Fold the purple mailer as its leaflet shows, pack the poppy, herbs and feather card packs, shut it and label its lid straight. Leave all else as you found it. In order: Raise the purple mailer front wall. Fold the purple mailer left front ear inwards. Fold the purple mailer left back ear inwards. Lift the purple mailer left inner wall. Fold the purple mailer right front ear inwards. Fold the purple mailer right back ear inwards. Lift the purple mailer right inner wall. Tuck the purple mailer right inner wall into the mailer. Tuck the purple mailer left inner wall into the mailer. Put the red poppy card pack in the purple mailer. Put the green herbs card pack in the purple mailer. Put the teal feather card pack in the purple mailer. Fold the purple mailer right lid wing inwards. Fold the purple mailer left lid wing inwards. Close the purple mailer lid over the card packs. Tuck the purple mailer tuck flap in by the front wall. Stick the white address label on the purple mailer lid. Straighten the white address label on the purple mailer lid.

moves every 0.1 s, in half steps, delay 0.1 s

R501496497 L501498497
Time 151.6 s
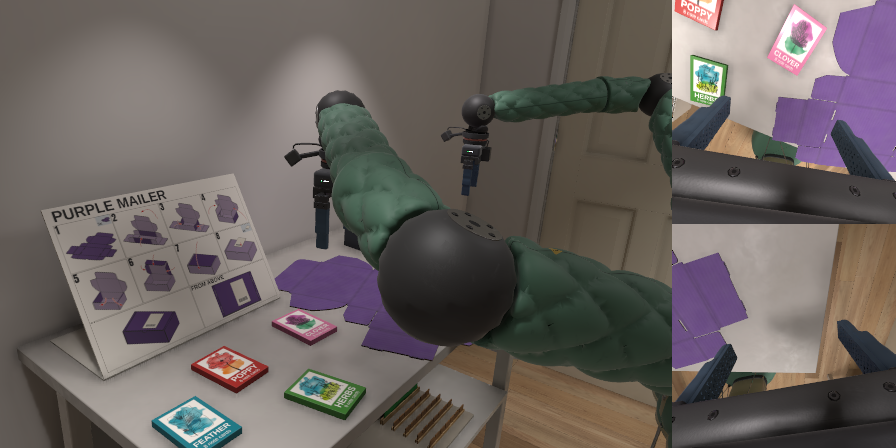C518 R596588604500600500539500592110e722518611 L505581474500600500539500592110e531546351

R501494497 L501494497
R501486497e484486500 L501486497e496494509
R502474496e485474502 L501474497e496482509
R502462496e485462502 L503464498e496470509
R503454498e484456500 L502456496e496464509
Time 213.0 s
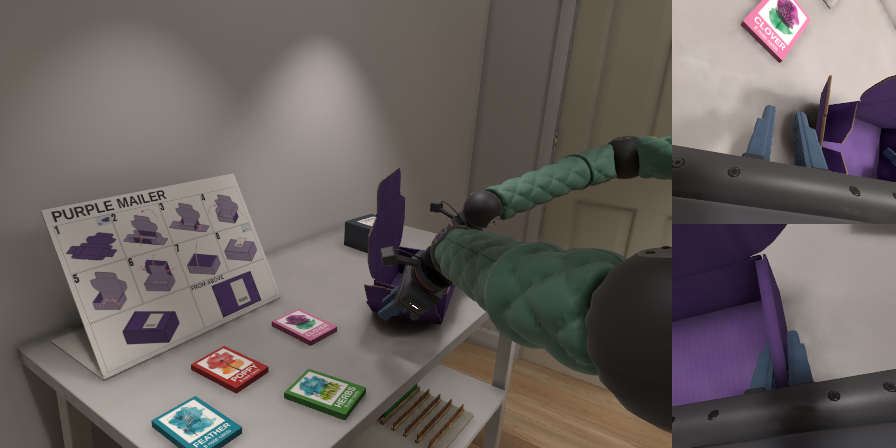C518 R559629553444581519533500594009e700559599 L528615469455574550529459586020e563541319

hold
hold
hold
L503496503
L505496506
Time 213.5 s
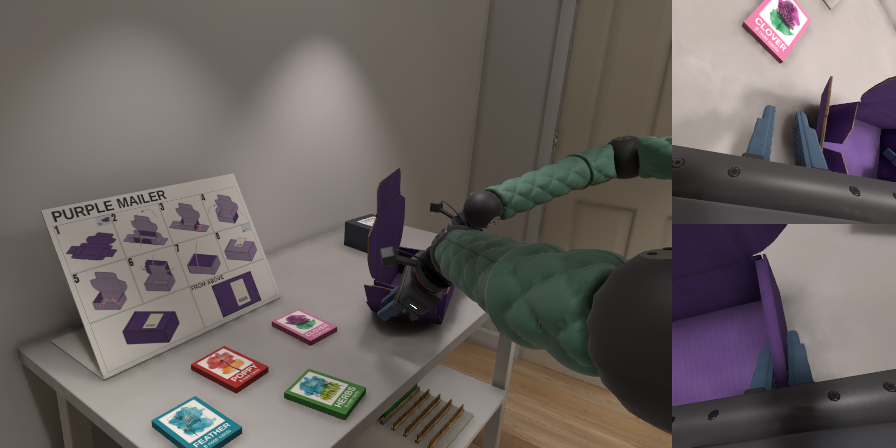C518 R559629553444581520533500594009e700559599 L528615469454574550529459586020e563541320

Le493496516
hold
hold
L503498500
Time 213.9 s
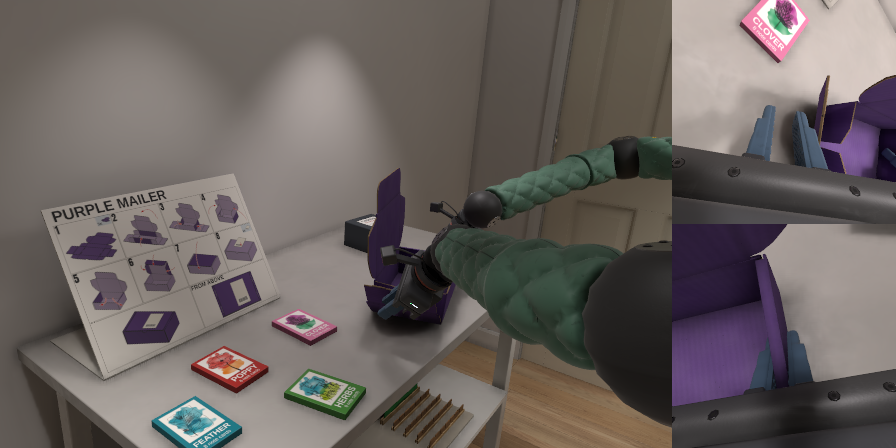C518 R559629553444581519533500594009e700559599 L528614470454574550529459586020e563540320

L504496505
L511486522490500503500
L516472541478500508540
L518462550465500514540
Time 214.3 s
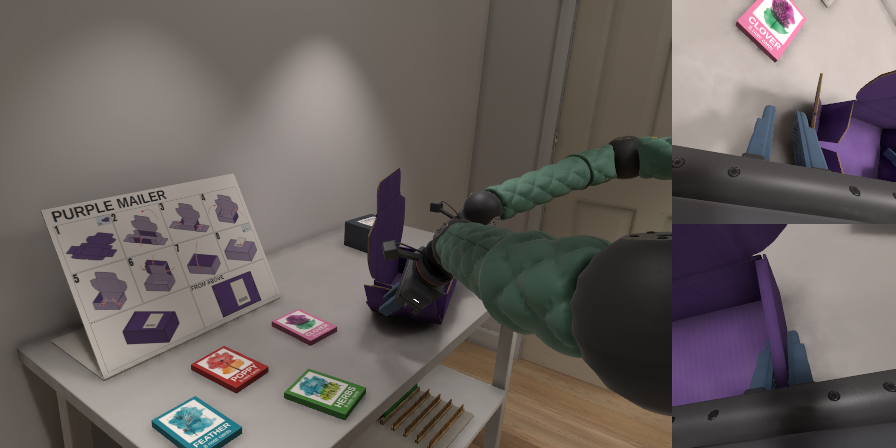C518 R559629553444581520533500594009e700559599 L530612474453576545531467589020e560537328

L518458547456500516540
L521458550459500513540e472446627
L523466553469498510539
L525476562482500507500
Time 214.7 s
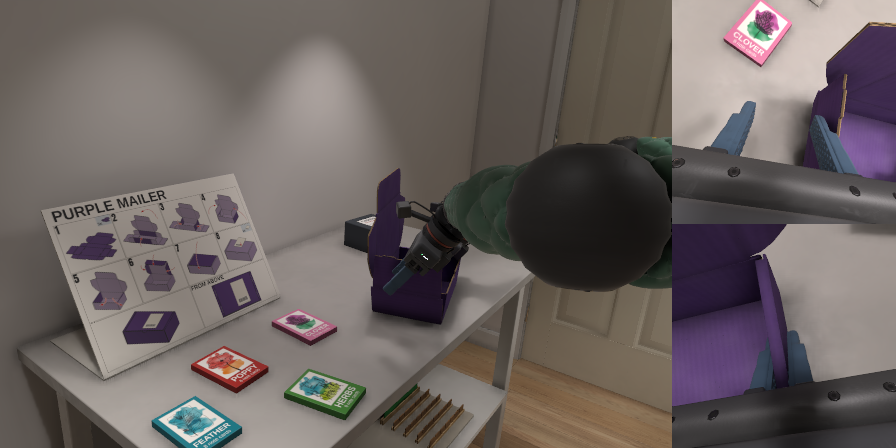C518 R559629553444581519533500594009e700559599 L533604485445580523532495595060e555526350

L525490565490500503500
L523510559
L522528552
L517548540
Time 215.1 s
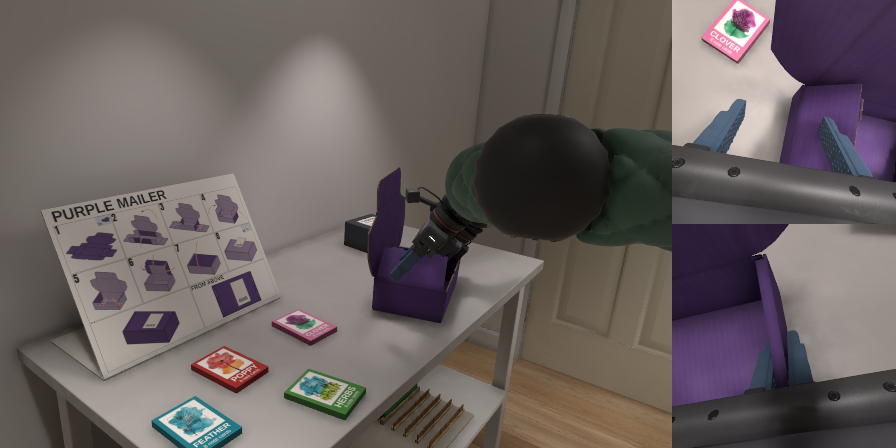C518 R559629553444581519533501594009e700559599 L538608498444581518532501595080e553527366

L513560531
L507568515e498542535
Re488500495 L504572502501500502460e499542524
L505562493500500500460
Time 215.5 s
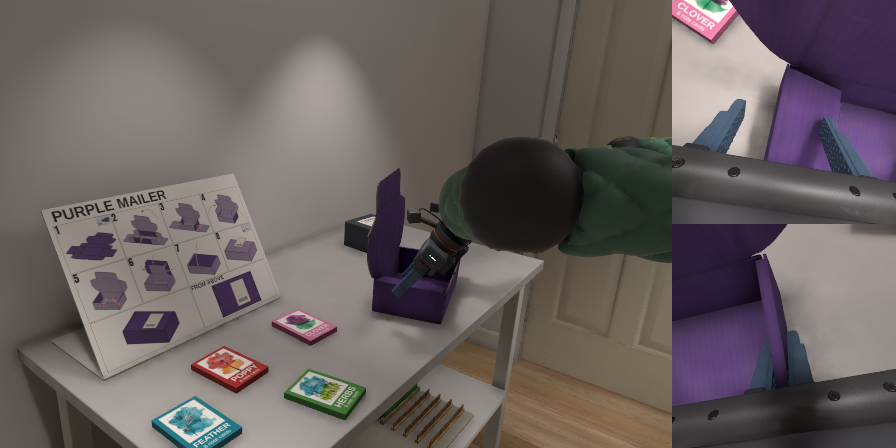C518 R559629553444581519533500594009e700559599 L539620502443580519532500595080e552534373

L505550491500500500460
L504528492
L503508495500500500460
L502498496500500500468
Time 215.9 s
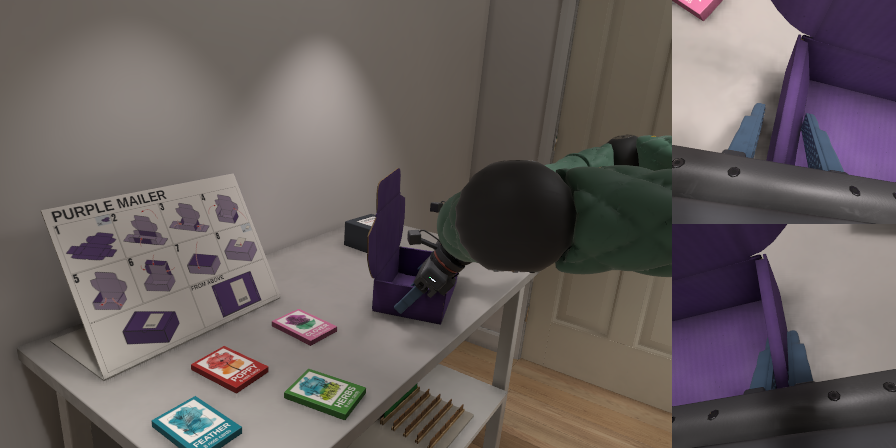C518 R559629553444581519533500594009e700558599 L540627501444580519532499595041e552538373

hold
hold
hold
hold
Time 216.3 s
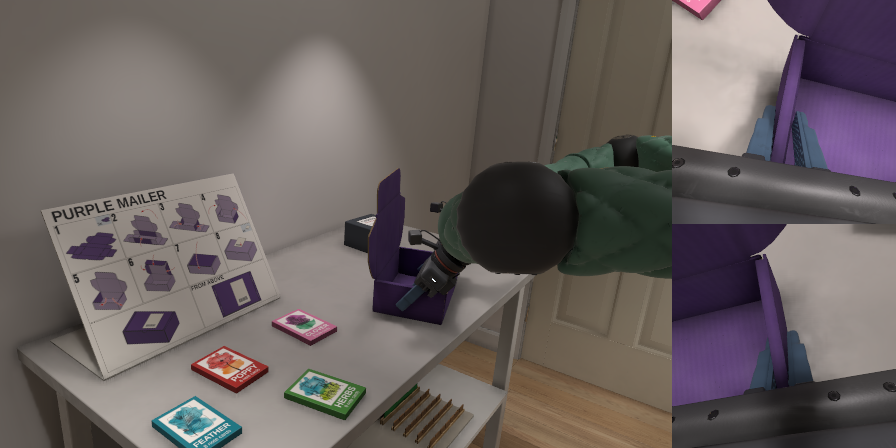C518 R559629553444581519533500594009e700558599 L540627500444580521532498595014e552538372

hold
hold
L500502500497500500500
hold
L500502500497500500492
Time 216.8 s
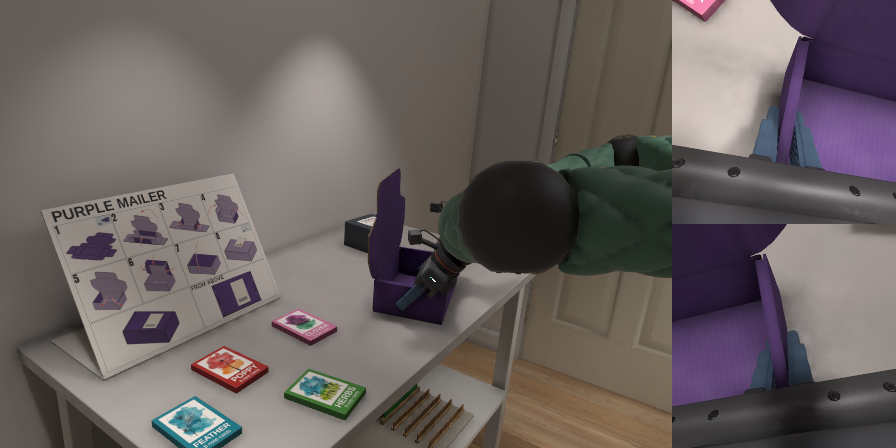C518 R559629553444581519533500594009e700558599 L540627500444580520532499595013e552538373

hold
hold
hold
L501500502499498498497
hold
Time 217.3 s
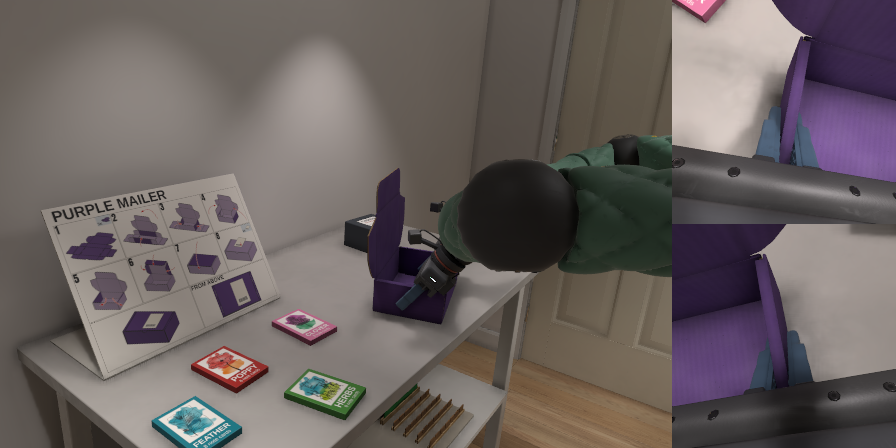C518 R559629553444581520533500594009e700558599 L540627500443580519532500595009e552537373

hold
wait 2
L501514502
L501528502
L500540500502500499507
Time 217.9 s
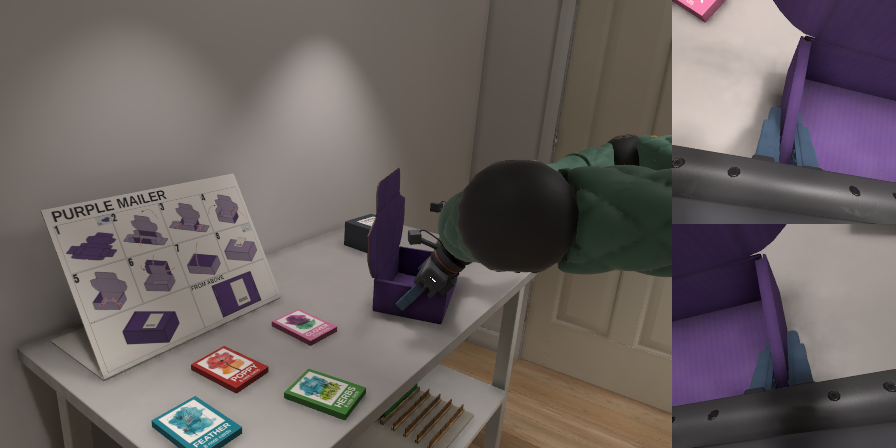C518 R559629553444581520533500594009e700558599 L540628500444581519533500594010e552538373

L500546500
L500542500501498502500
hold
hold
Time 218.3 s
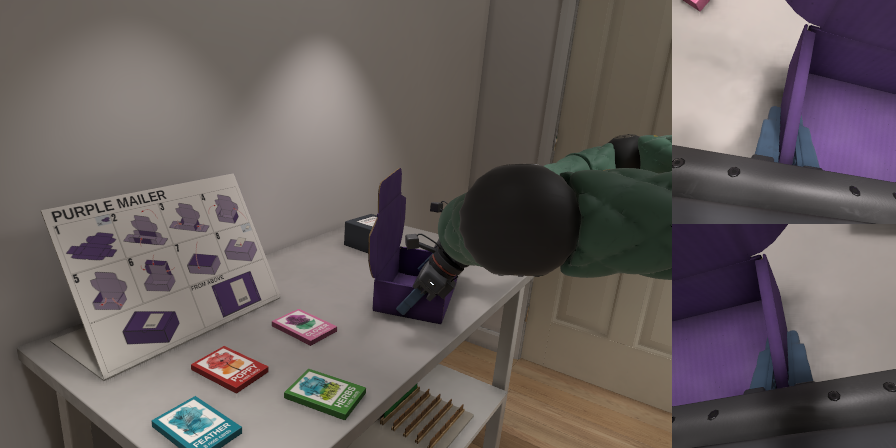C518 R559629553444581520533500594009e700558599 L541630500447583518533500594010e552539374

hold
L496534501503498510510
L496534501503498510504
hold
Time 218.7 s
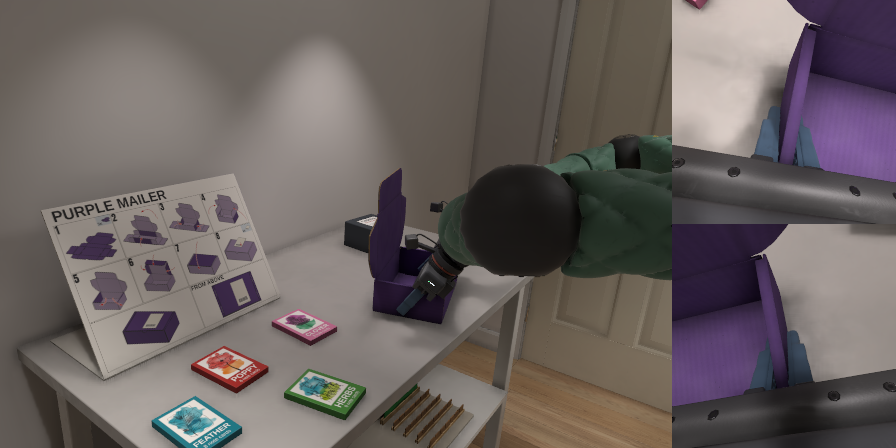C518 R559629553444581520533500594009e700558599 L541630500448583519533499594020e552539374

L496528501
L494504499
L494482499
L496478501
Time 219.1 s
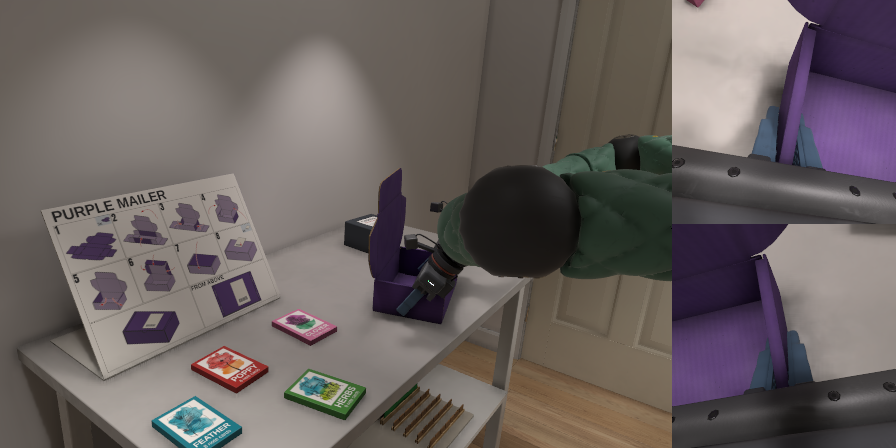C518 R559629553444581520533500594009e700558599 L541629501447583519533500595014e552539373

hold
hold
hold
hold
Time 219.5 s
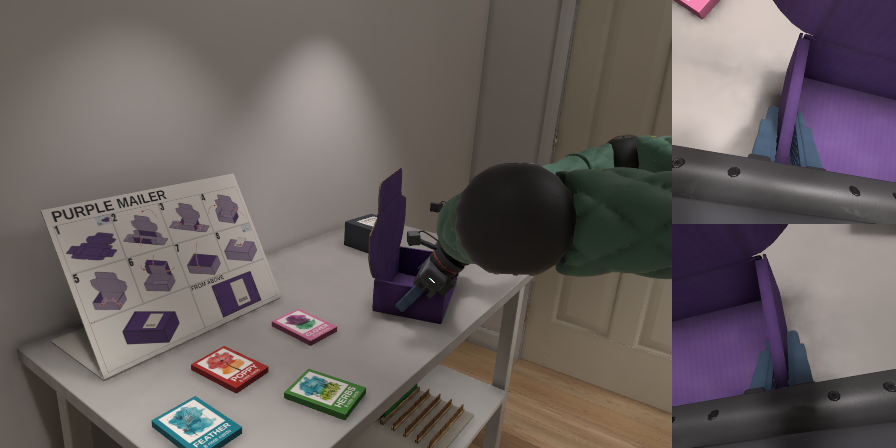C518 R559629553444581520533500594009e700558599 L540628501444581519532500595014e552538373

L500496497500500500500
R500500497500500500525 L502496499500500500520
R502500499 L501498502
R504474499 L504474499
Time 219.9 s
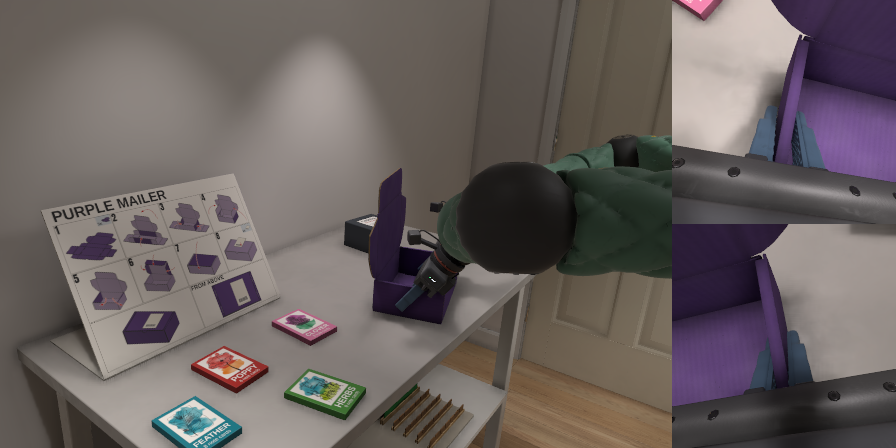C518 R559628553445581519533500594019e700558599 L540627501444580519532500595034e552538373

R510430497e496498498 L509428495e500466497
R516392494501494502500e509452511 L510398484499500498500e500448484
R525388495502484499500e514430514 L508404472496502493500e502452467
R529388507504470492500 L488428453493506485540e504466455
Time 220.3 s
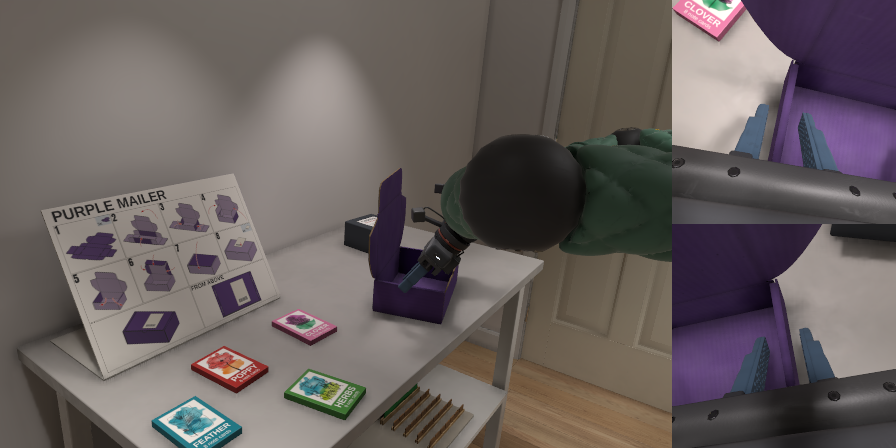C518 R562610553444581517528499596034e704548602 L542610498446582519533500594034e553528368

R528400518504448486500 L458460433488510476540e505480431
R524410527506434485500 L437482423487512472540e507494430
R523416531507430484500 L431492422487512472540e508498437
R517426530506432482500 L430496428488512476539
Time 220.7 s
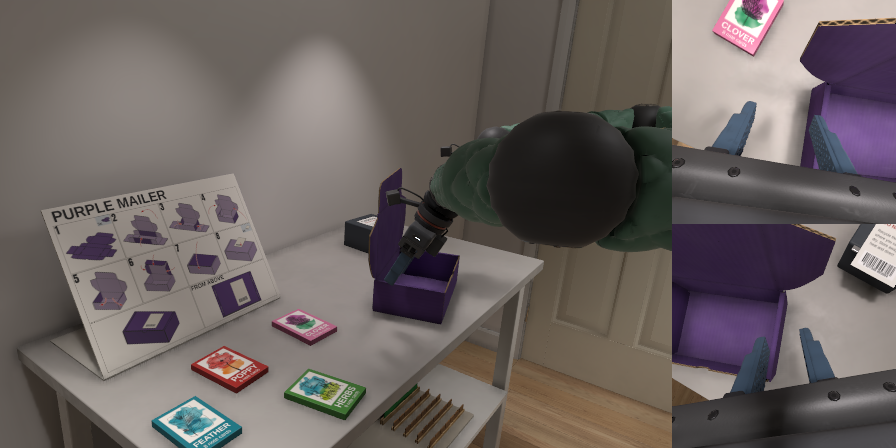C518 R568591558450586498485494599034e713535605 L530605483463592515541502591077e555524352

R498436530506430482500 L423498434489510480500
R479448531508426481500 L414498439490506482500
R455462527508422481500 L406502442492506484500
R433474526508420481500 L402502443494506487500
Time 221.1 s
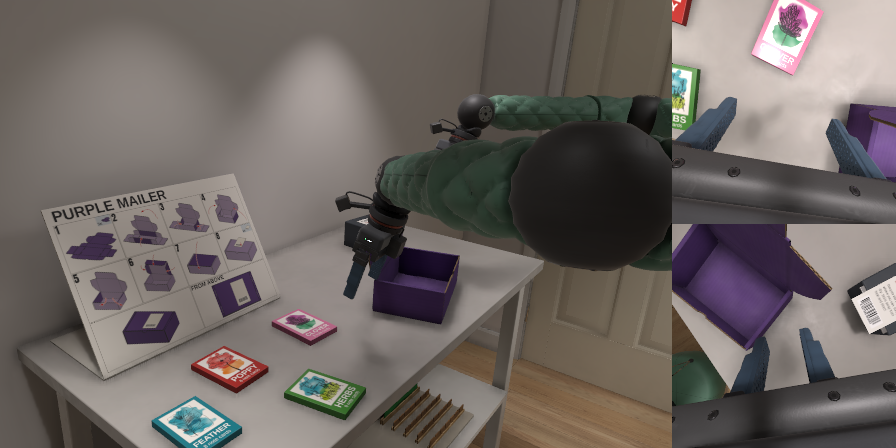C518 R561579566472593477430496572034e705531602 L509605469479597509547502588098e556525344

R421482526509420482500e352498433 L397502444494506489500e496512514
R421480526509420482500e341490416 L396500443493504488500
R450482518507446486500 L397498444493504488500
R482490507503476495500 L396498443493506488500
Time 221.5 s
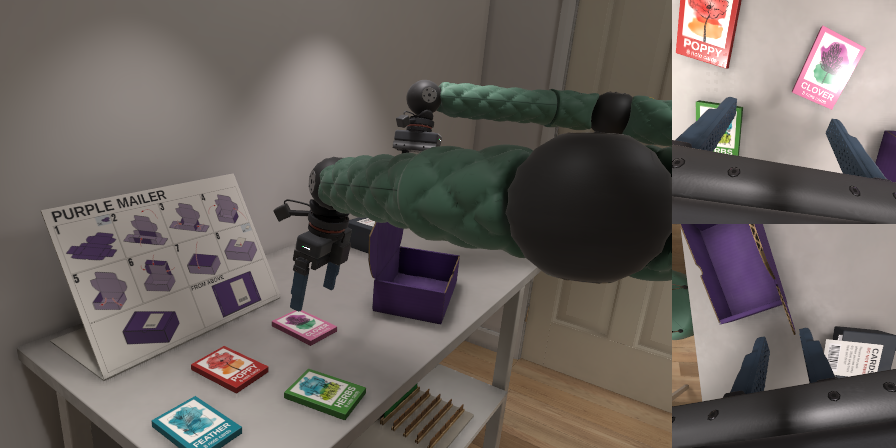C518 R548577570494596473406504534034e679529590 L489606458488599506550501587098e556527344

L401496446493506488500
L403496448494506489500
L412510453494506489500
L429528460495504491500
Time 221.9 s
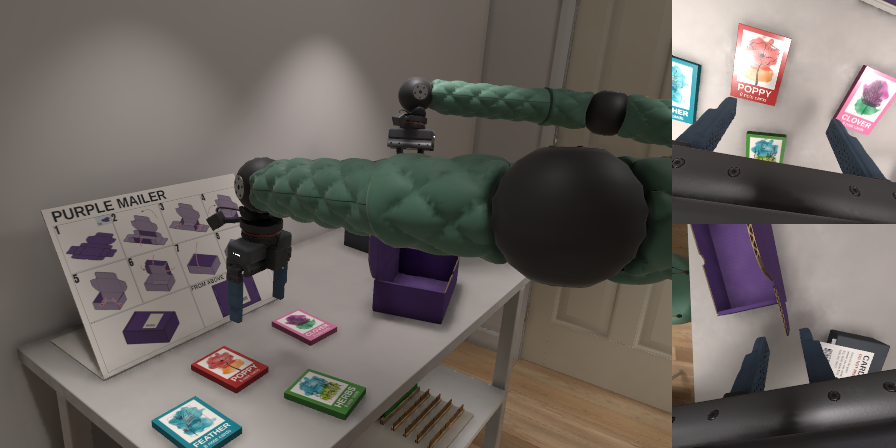C518 R548576570494596474405503532034e679529589 L468607446497600502554500584098e554531351

L455550477
L481566490497500500500
L499550498
L506516501
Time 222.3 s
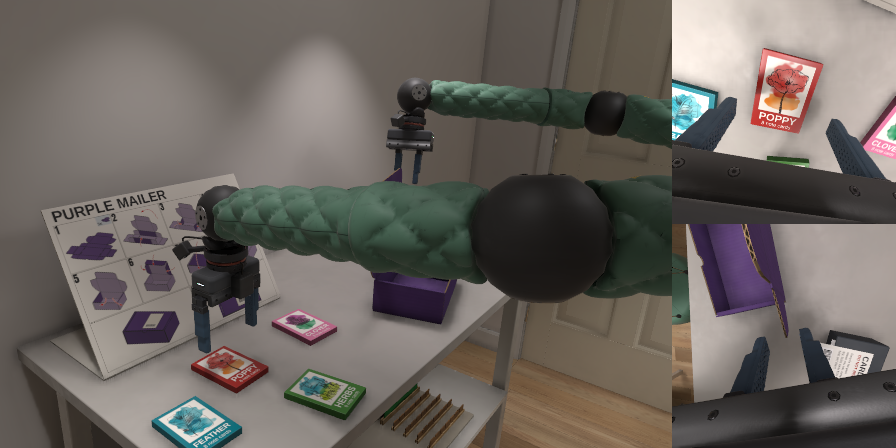C518 R547577570494596474405503532034e679529589 L461619443500600500555500584098e553537357

hold
hold
hold
hold
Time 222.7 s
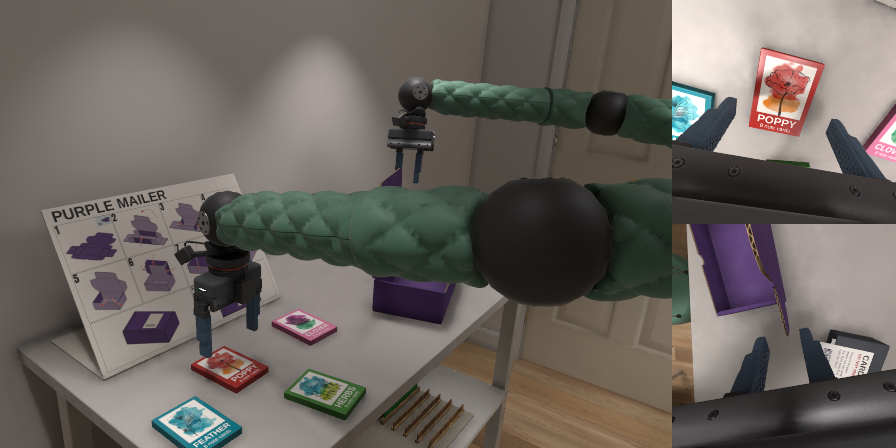C518 R548576570494596474405503532034e679529589 L461619443499600500555500584098e553538357

R501500502
hold
R504498502
hold
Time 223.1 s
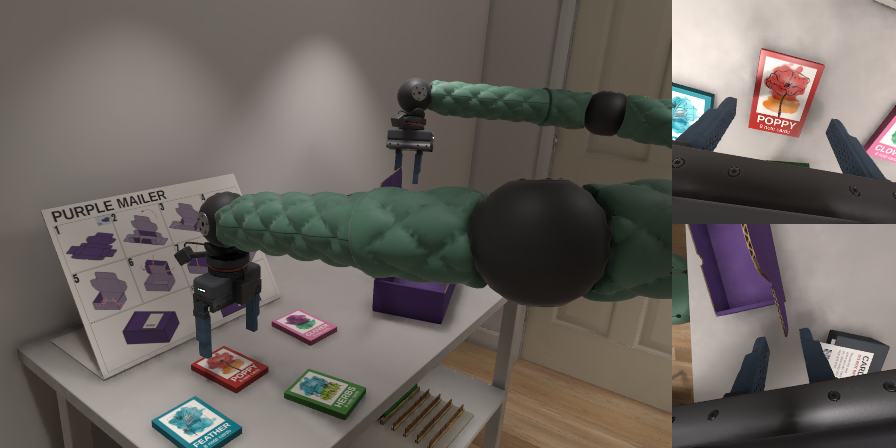C518 R547577571494596474405503532034e679529589 L461619443500600500555500584098e553538357

hold
hold
L502526499500502500500e494522543
L502556499
L502564499500502500500
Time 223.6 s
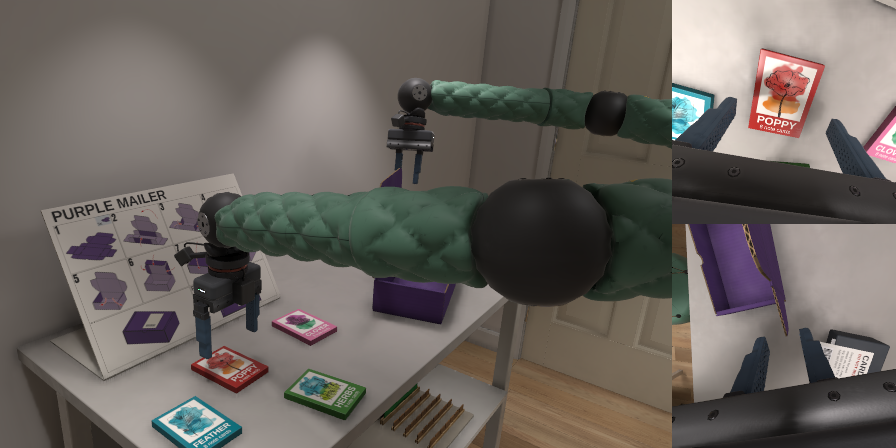C518 R548577571494596474405503532034e679529589 L461623443500600500556500583098e553539358

L503552500
R503496500 L503526500
hold
hold
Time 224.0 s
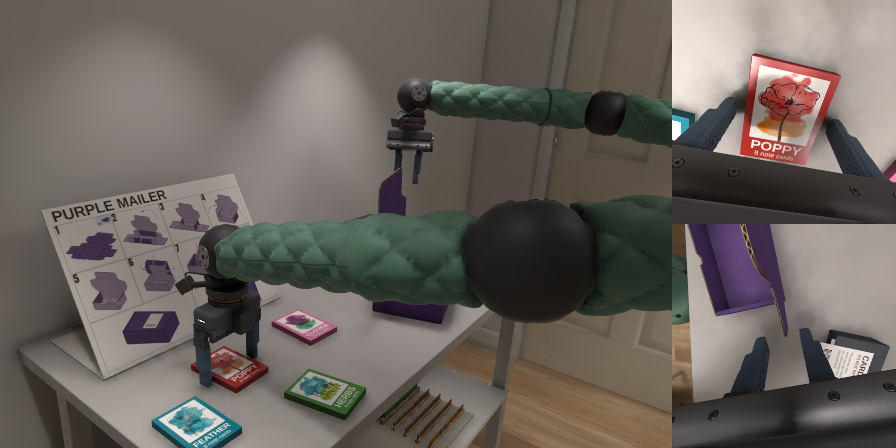C518 R547577571494596474405503532034e679529589 L461633443500600500556500583098e553543359

L503492500498500501477
hold
L503496500500500500500
hold
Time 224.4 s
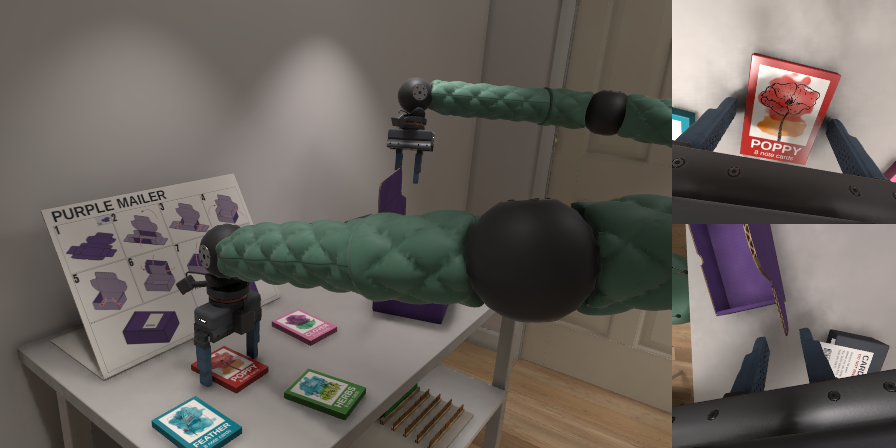C518 R547577571494596474405503532034e679529589 L461633443500600500556500583077e553543360

hold
hold
L503462500
L503424500
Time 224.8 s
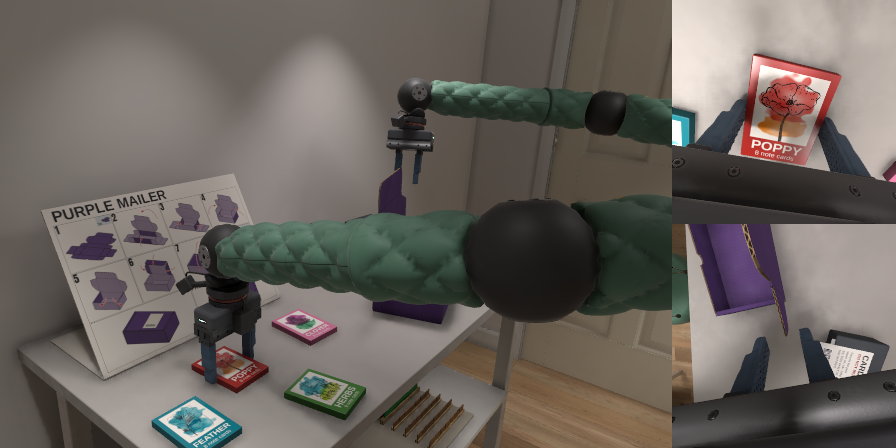C518 R547577571494596474405503532034e679529589 L461631443500600500556500583077e553542359

L505392503
L517388504
L541408515500498500500
L570436528500496500500
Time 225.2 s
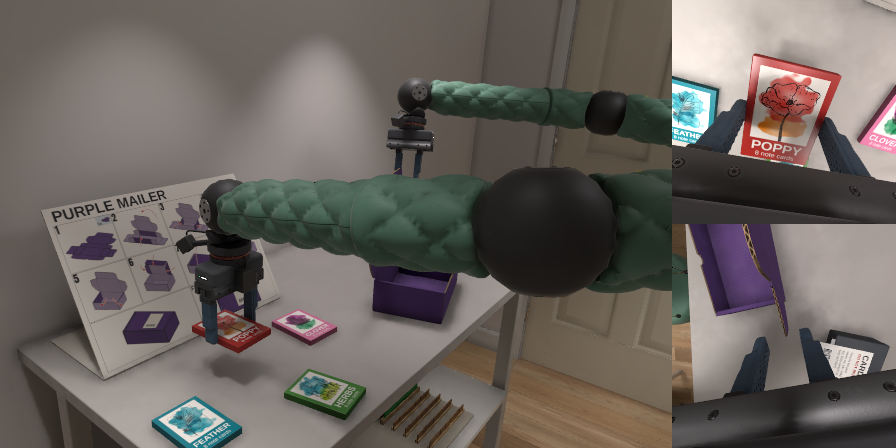C518 R548577571494596474405503532034e679529589 L464610444499600500556500583077e554532354

L597470542499496498500e502484499
L612488548499494498500e503486497
L619494550500494500500
L624496551500494500500
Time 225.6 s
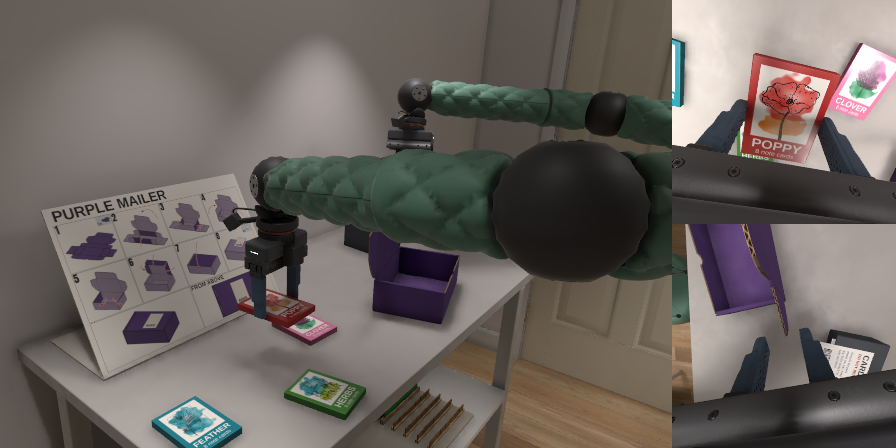C518 R547577571494596474405503532034e679529589 L487606454499600500552501585077e555527347

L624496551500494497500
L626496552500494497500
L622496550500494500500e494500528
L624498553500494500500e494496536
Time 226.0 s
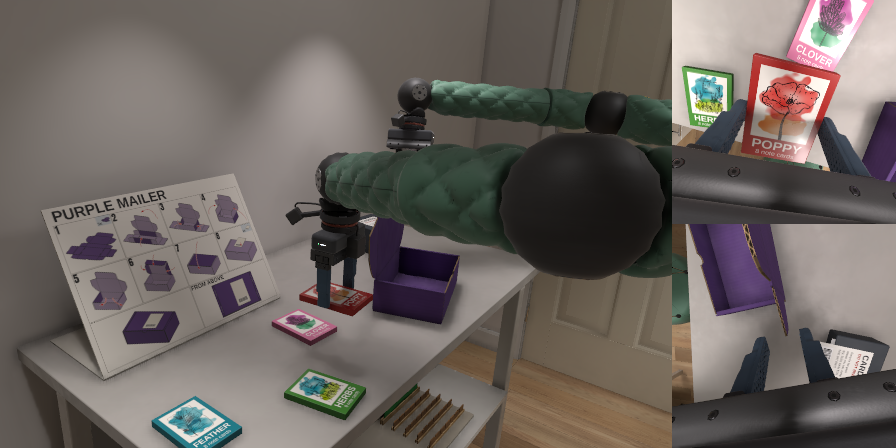C518 R547577571494596474405503532034e679529589 L512606465499600500548501587077e555526346

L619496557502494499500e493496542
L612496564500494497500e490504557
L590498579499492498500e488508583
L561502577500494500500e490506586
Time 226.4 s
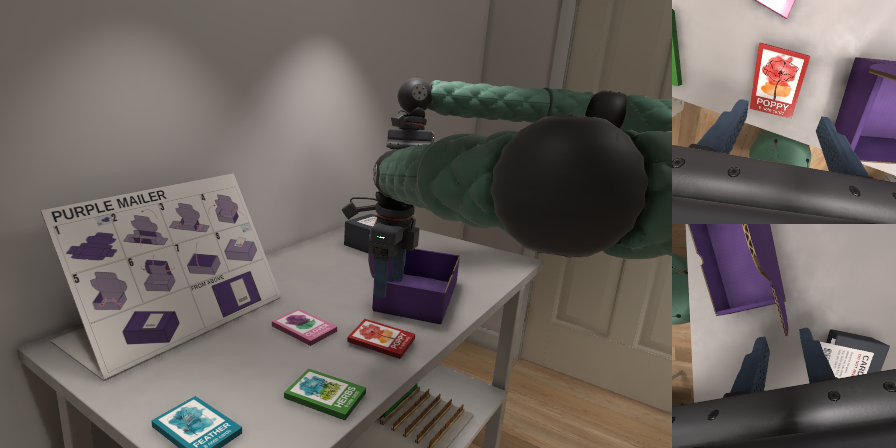C518 R548576571494596474405503532034e679529589 L535605478499600500544501590075e554524355

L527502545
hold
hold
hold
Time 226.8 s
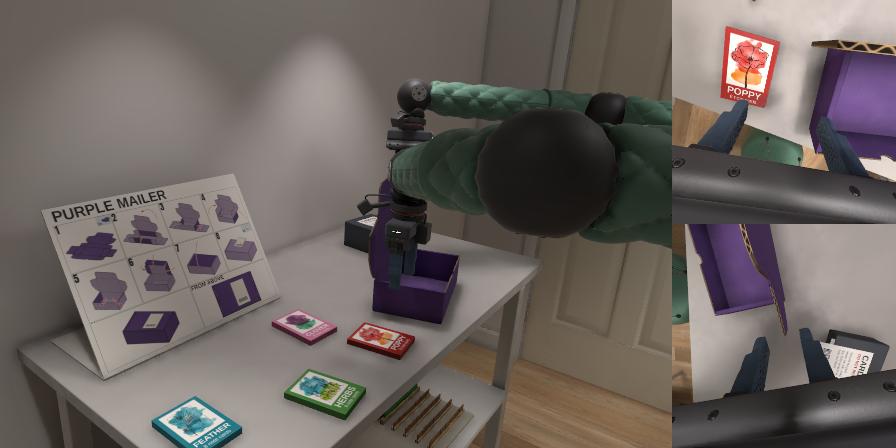C518 R547577571494596474405503532034e679529589 L538606484499600500543500590075e554523360

hold
hold
R503498500 L479498471500502500523
L459502443500504500500
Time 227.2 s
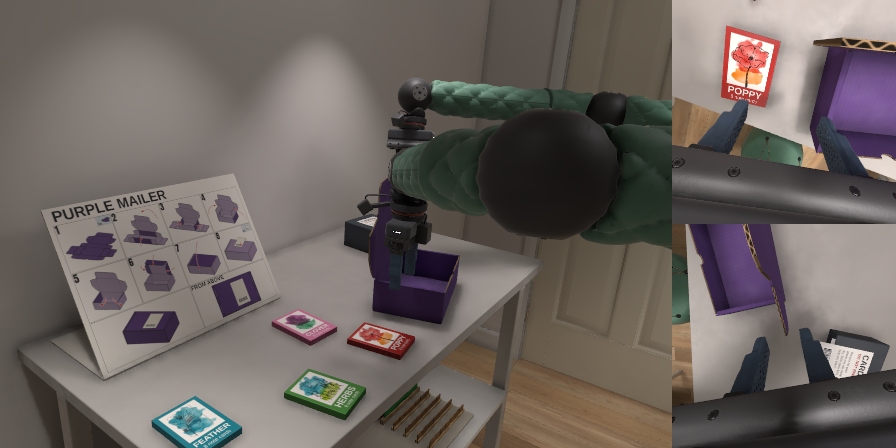C518 R548577571494596474405503532034e678529589 L536606482499600500544500590075e554524358

L456518437500504500500
L468536451500504500500
L484554474e497532505
L495560491e496532517
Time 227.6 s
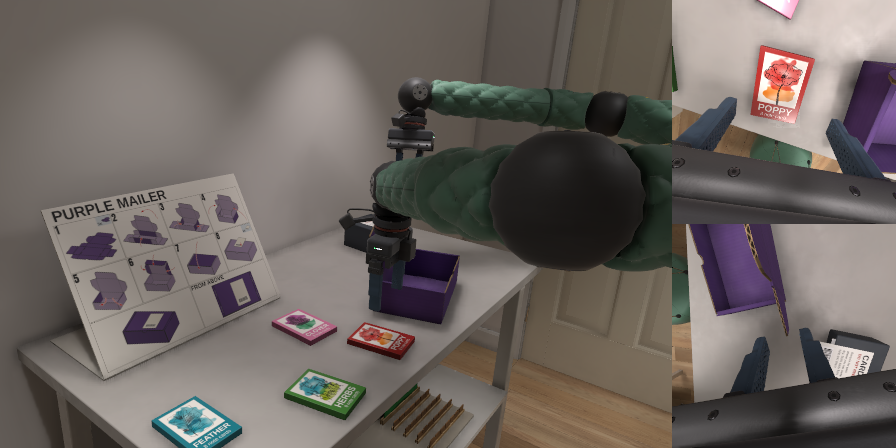C518 R548576570494596474405503532034e679529589 L528614472500600500546500589098e555528351

L503538500e495524522
L503512500
hold
hold
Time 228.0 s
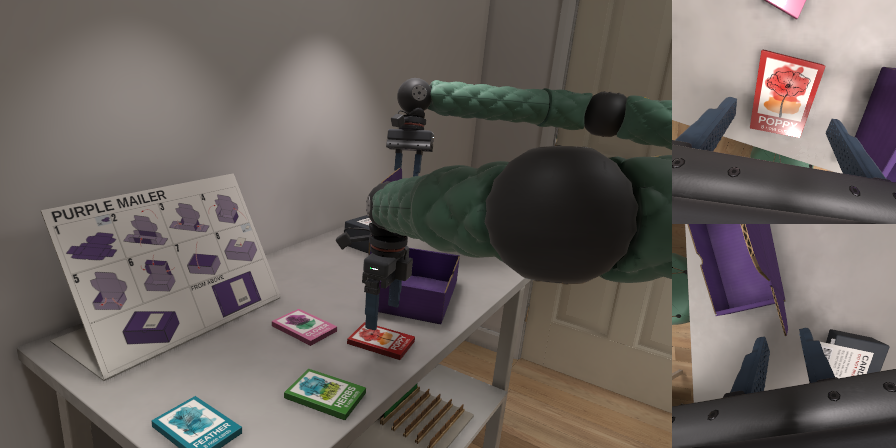C518 R547577571494596474405503532034e679529589 L528619472500600500546500589098e554530351

hold
hold
L503528500
L503558500
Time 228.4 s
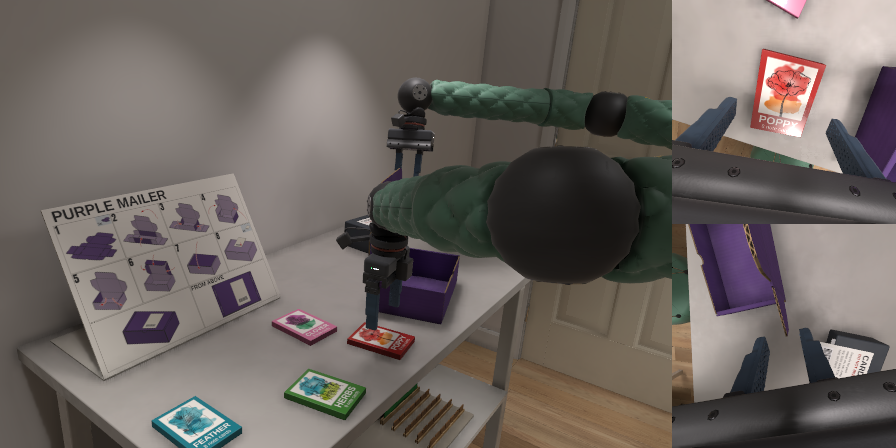C518 R548577571494596474405503532034e679529589 L528621472500600500546500589098e554531351

L502564499499500498500
L502550499
L503528500
hold
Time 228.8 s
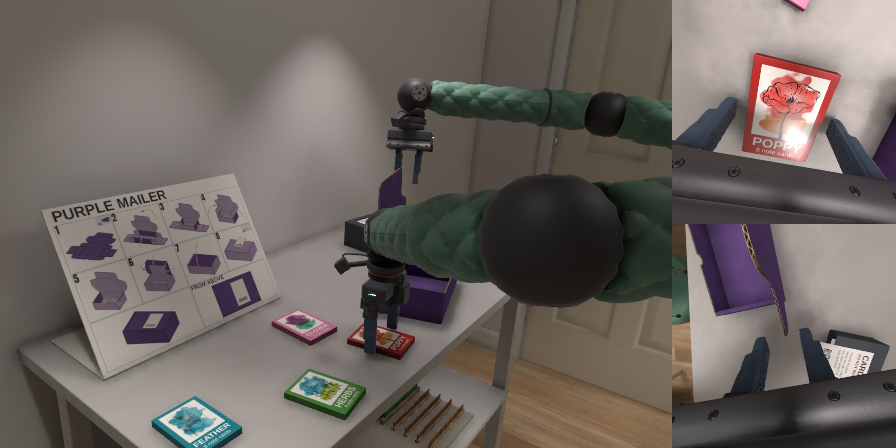C518 R547577571494596474405503532034e679529589 L528633471501600499546500589098e554537353

hold
L504496499501500502477
hold
hold
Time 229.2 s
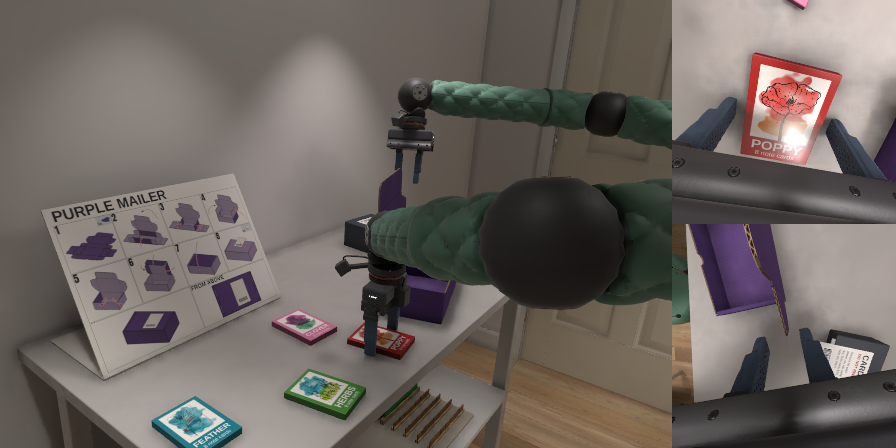C518 R548577571494596474405503532034e679529589 L529633471500600500546500589077e554537353

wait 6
L502498499
hold
hold
hold
L503464500e499488514
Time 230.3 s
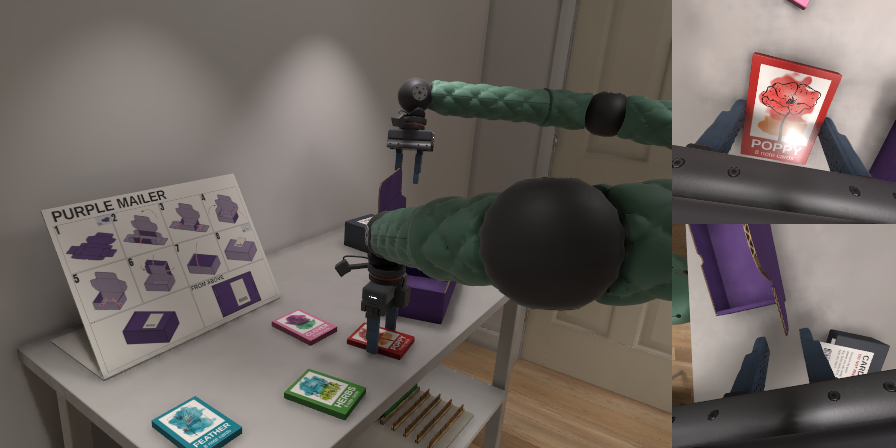C518 R548577571494596474405503532034e679529589 L528633471500600500546500589077e554537353

L503430500e499472511
L504400502
L507392505
L522408523499496498500
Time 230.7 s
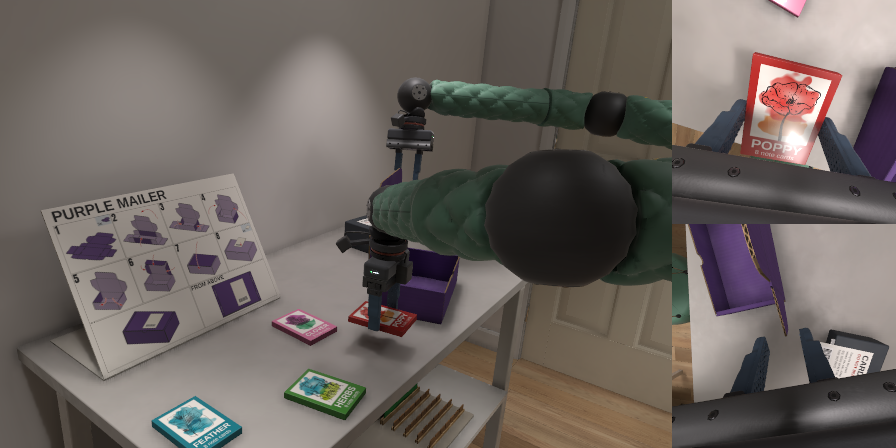C518 R548577571494596474405503532034e679529589 L529615472500600500546500589077e555528350

L539432548499494498500
L552462576500490500500e492484582
L556484596500488500500
L552498607500490500500
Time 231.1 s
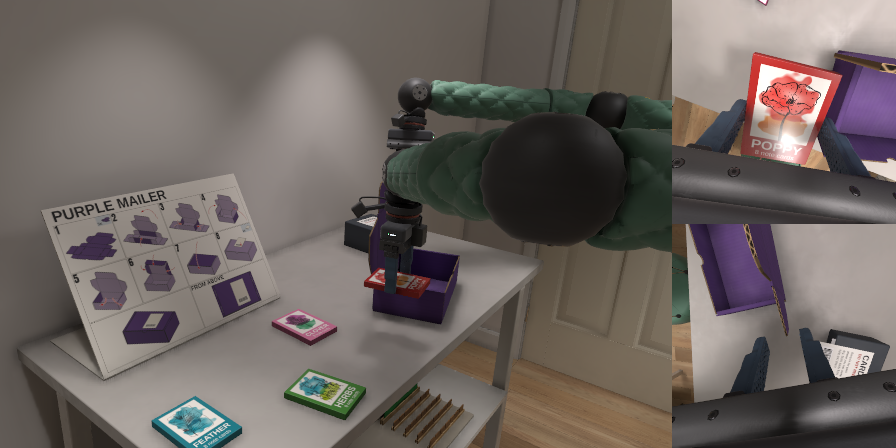C518 R548577571494596474405503532034e679530589 L538606486500600500540500592077e554524363

L546502612500494500500
L540504615500494500500
L537504615500494500500e508516630
L538504616501494502500e514516631
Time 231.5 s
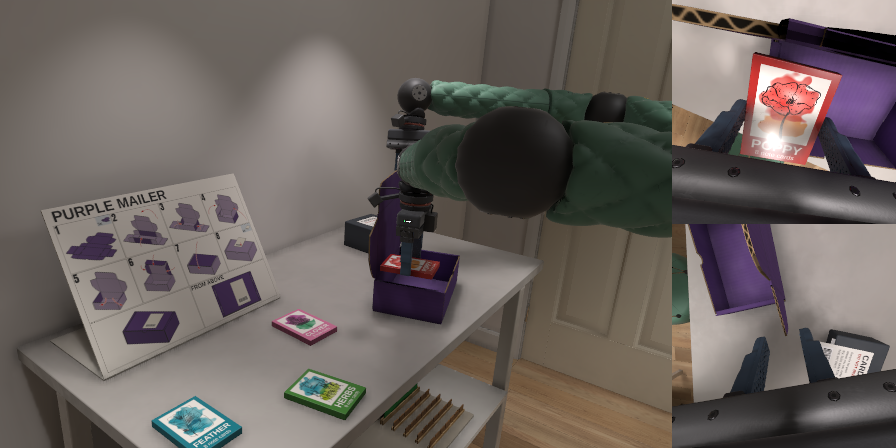C518 R547577571494596474405503532034e679529589 L547608511501600499535500594077e554525387

L533504607501494502500e519516621
L523502566e514520584
L508496519
L499494496
